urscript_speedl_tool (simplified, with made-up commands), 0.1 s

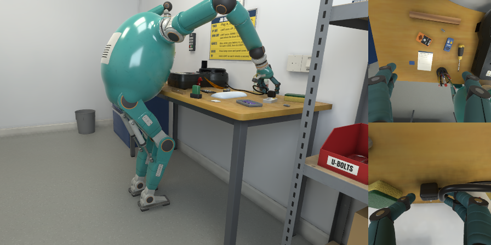R 463 148 1261, 49 82 29, -51 0 86, 56, tips 0 -37 145, 12 36 147, -12 35 147. L -138 -146 1985, 0 100 0, 50 1 -87, 126, tips 0 75 145, 12 -74 147, -12 -74 147. Base. Camera 936, 1 26 97, 100 -3 0

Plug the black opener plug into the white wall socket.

right: speedl(in_tool([0.007, -0.001, 0.012, 0.00, 0.00, 0.00]), a=5)
right: rq_move(141)
right: set_thumb([0.000, 0.000, 0.000])
right: set_index([0.000, 0.000, 0.000])
right: set_middle([0.000, 0.000, 0.000])
left: speedl(in_tool([0.000, 0.000, 0.000, 0.00, 0.00, 0.00]), a=5)
left: rq_move(0)
left: set_thumb([0.000, 0.000, 0.000])
left: set_index([0.000, 0.000, 0.000])
left: set_middle([0.000, 0.000, 0.000])
set_base([0.000, 0.000, 0.00])
